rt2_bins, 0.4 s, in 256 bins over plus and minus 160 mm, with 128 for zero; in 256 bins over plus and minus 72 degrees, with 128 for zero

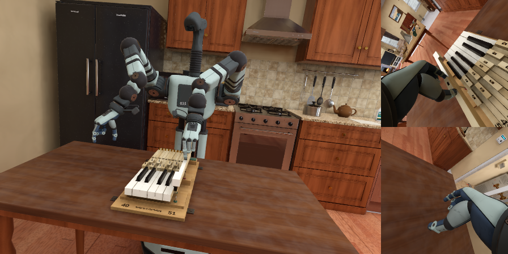R 557 -268 128, 0 1 -100, 70 -71 -1, 43, tips 12 1 105, 13 77 105, 6 36 62, -8 34 56. L 599 65 126, -3 0 -100, -100 -1 3, 19, tips 12 -16 104, 12 -59 105, 6 -36 58, -8 -30 54. Base. Camera 1372 159 410, -97 -11 -23, -14 99 10

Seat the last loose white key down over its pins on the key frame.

0 128 128 128 128 128 128 120 128 128 128 128 128 128 128 128 128 128 128 128 130 129 118 127 129 128 242 128 128 128 128 128 128 128 128 128 128 128 128 128 128 128
